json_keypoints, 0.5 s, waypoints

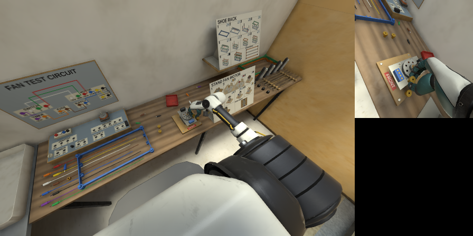R 422 -374 895, 0 0 -100, 85 52 0, 14, tips 15 33 124, 24 61 125, 6 62 125, -10 41 57, -22 41 51. Base. Head -29 55. Camera 54 -38 1553, 50 -28 -82, -49 -87 0
{"arm": {"points": [422.4, -373.6, 1014.5, 407.4, -382.5, 894.6, 436.3, -364.7, 894.5], "thumb": [15.0, 32.5, 123.9], "index": [23.6, 61.0, 124.9], "middle": [6.4, 61.8, 125.3], "ring": [-9.7, 41.4, 57.0], "little": [-21.6, 41.5, 51.4]}, "base": [0.0, 0.0, 0.000], "head": [-0.507, 0.958]}

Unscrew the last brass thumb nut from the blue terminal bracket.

{"arm": {"points": [421.8, -373.7, 1015.0, 403.8, -380.7, 895.1, 438.9, -366.1, 895.0], "thumb": [15.0, 29.9, 123.8], "index": [23.4, 64.2, 124.8], "middle": [6.2, 64.5, 125.5], "ring": [-10.6, 42.1, 56.5], "little": [-21.2, 41.4, 51.4]}, "base": [-0.2, 0.1, 0.000]}
